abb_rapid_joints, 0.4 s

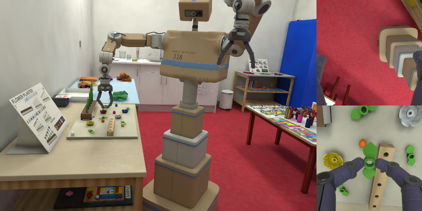R joints 94 45 -125 83 -57 6 -5, 411 -400 127, 0 1 -100, -70 72 0, 14, tips 0 -15 146, 0 16 147. L joints 145 26 -145 75 -84 51 -152, 416 380 475, 0 0 -100, 0 -100 0, 126, tips 0 75 146, 0 -74 147. Torso joints 588. Base. Camera 1491 641 562, -83 -49 -27, -53 85 5
T_ROB_R: MoveAbsJ [93.6,44.9,-125.1,82.5,-57.0,6.4,-5.4], vmax, fine, tool0;
T_ROB_R: g_MoveTo 14.4;
T_ROB_R: Set_thumb [0.0,-15.2,146.3];
T_ROB_R: Set_index [0.0,15.9,146.9];
T_ROB_L: MoveAbsJ [145.3,25.9,-145.0,75.2,-83.5,51.2,-152.2], vmax, fine, tool0;
T_ROB_L: g_MoveTo 126.1;
T_ROB_L: Set_thumb [0.0,74.5,146.0];
T_ROB_L: Set_index [0.0,-74.1,146.5];
Set_torso [587.5];
Set_base [0.0,0.0,0.0];

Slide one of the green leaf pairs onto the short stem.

T_ROB_R: MoveAbsJ [97.1,56.0,-123.3,74.1,-64.1,11.1,-22.4], vmax, fine, tool0;
T_ROB_R: g_MoveTo 0.1;
T_ROB_R: Set_thumb [0.0,-9.4,144.0];
T_ROB_R: Set_index [0.0,6.8,143.8];
T_ROB_L: MoveAbsJ [145.2,25.8,-145.1,75.0,-83.5,51.3,-152.3], vmax, fine, tool0;
